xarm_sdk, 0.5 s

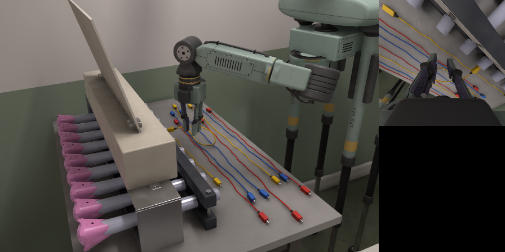R 701 -50 105, 0 -1 -100, 47 -88 1, 23. Base. Camera 1235 771 600, -48 -75 -45, -83 56 -4
arm.set_servo_cartesian([701.1, -50.5, 105.1, 179.7, 0.1, 28.2])
arm.set_gripper_position(164)
base.move(0.0, 0.0, 0.0)

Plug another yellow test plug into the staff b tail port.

arm.set_servo_cartesian([713.0, 20.4, 105.0, 179.7, 0.2, 50.6])
